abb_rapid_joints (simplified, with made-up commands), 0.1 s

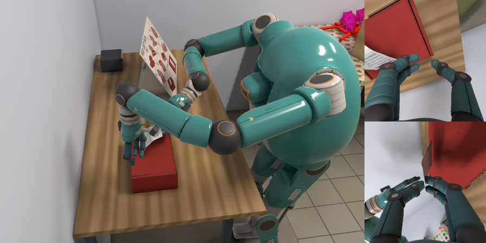R joints 67 41 -65 121 11 -60 -96, 505 51 160, 72 54 -44, -52 1 -85, 0, tips 0 -8 145, 12 4 145, -12 7 147. L joints 87 39 -53 65 74 -102 -75, 592 169 151, 0 5 -100, 43 90 5, 24, tips 0 21 145, 12 -20 147, -12 -20 147. Torso joints 468. Base. Camera 551 963 915, -11 -78 -62, -99 14 0
T_ROB_R: MoveAbsJ [67.0,40.7,-64.8,121.1,11.4,-60.4,-96.4], v10, fine, tool0;
T_ROB_R: g_MoveTo 0.0;
T_ROB_R: Set_thumb [0.0,-8.0,145.1];
T_ROB_R: Set_index [11.5,4.2,144.8];
T_ROB_R: Set_middle [-11.5,6.9,146.5];
T_ROB_L: MoveAbsJ [86.7,38.5,-53.4,64.6,73.9,-101.9,-74.9], v10, fine, tool0;
T_ROB_L: g_MoveTo 23.7;
T_ROB_L: Set_thumb [0.0,21.0,145.4];
T_ROB_L: Set_index [11.5,-19.7,146.7];
T_ROB_L: Set_middle [-11.5,-20.0,146.8];
Set_torso [468.2];
Set_base [0.0,0.0,0.0];

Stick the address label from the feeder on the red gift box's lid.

T_ROB_R: MoveAbsJ [67.0,40.8,-64.8,121.1,11.6,-60.3,-96.4], v20, fine, tool0;
T_ROB_R: Set_thumb [0.0,-1.7,142.5];
T_ROB_R: Set_index [11.5,-2.3,141.9];
T_ROB_R: Set_middle [-11.5,2.5,144.9];
T_ROB_L: MoveAbsJ [86.7,38.5,-53.4,64.4,74.0,-102.0,-75.0], v10, fine, tool0;
T_ROB_L: g_MoveTo 23.9;
T_ROB_L: Set_thumb [0.0,21.5,145.5];
T_ROB_L: Set_index [11.5,-20.3,146.4];
T_ROB_L: Set_middle [-11.5,-20.6,146.5];
Set_base [0.1,-0.1,0.0];
